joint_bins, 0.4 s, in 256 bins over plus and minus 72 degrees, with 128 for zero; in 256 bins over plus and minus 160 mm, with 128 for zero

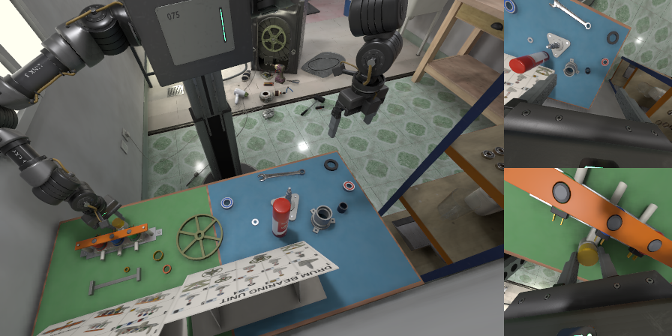R joints 70 68 -118 95 -44 -11 -98, 362 -520 50, 0 0 -100, 53 -85 0, 34. L joints 117 31 -121 93 -73 22 149, 564 288 384, 0 0 -100, 0 100 0, 110. Torso joints 940. Base. Camera 904 -126 852, -56 18 -81, 39 92 -6

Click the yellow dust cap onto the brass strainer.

126 127 128 126 130 129 127 57 128 128 128 127 128 128 128 255 128 128 128 128
